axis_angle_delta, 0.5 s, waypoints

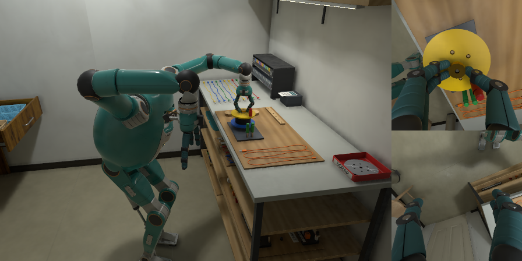R 367 -485 295, 0 0 -100, 0 100 0, 126, tips 0 -75 146, 12 74 147, -12 74 147. L 494 303 129, 1 0 -100, 100 -2 1, 26, tips 0 23 145, 12 -20 147, -12 -20 147. Base. Camera 569 -1283 785, -20 87 -45, 98 21 -2

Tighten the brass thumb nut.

right position: 0.0 0.0 0.1; rotation: 0.12 -0.99 0.09 0.1
left position: 0.0 -0.1 0.1; rotation: 0.01 0.00 -1.00 51.6; gripper: 0.6; thumb: 0.0 -2.7 -1.2; index: 0.0 2.2 -0.9; middle: 0.0 2.3 -0.9
base: 0.0 0.0 0.0
